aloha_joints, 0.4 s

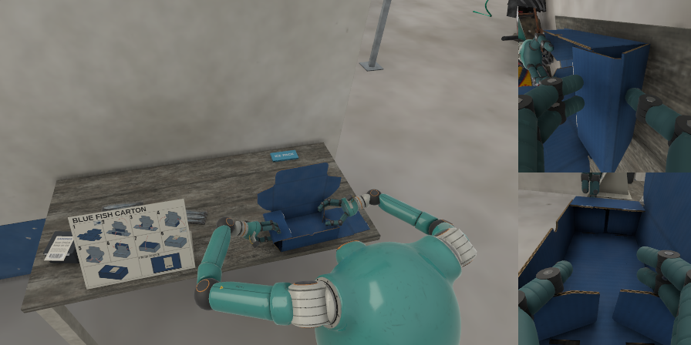R joints 35 47 -30 84 128 -58 -4, 476 -117 86, 11 96 -25, 99 -8 13, 63, tips 0 -40 146, 12 39 147, -12 40 147. L joints 48 57 -44 86 123 -64 -81, 467 139 84, -7 -84 -54, 6 54 -84, 40, tips 0 29 145, 12 -28 147, -12 -28 147. Torso joints 471. Base. Camera -284 518 1236, 67 -28 -69, -37 -93 2
[0.844, 0.987, -0.763, 1.497, 2.139, -1.114, -1.416, 0.32, 0.000, 0.029, 0.145, 0.012, -0.028, 0.147, -0.012, -0.028, 0.147, 0.604, 0.821, -0.523, 1.473, 2.233, -1.013, -0.075, 0.50, 0.000, -0.040, 0.146, 0.012, 0.039, 0.147, -0.012, 0.040, 0.147, 0.471, 0.000, 0.000, 0.000]

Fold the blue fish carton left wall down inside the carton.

[0.967, 1.008, -0.879, 1.624, 1.990, -1.034, -1.192, 0.31, 0.000, 0.030, 0.145, 0.012, -0.028, 0.147, -0.012, -0.028, 0.147, 0.586, 0.809, -0.517, 1.464, 2.232, -1.017, -0.111, 0.52, 0.000, -0.044, 0.145, 0.012, 0.039, 0.147, -0.012, 0.037, 0.147, 0.470, 0.000, 0.000, 0.000]
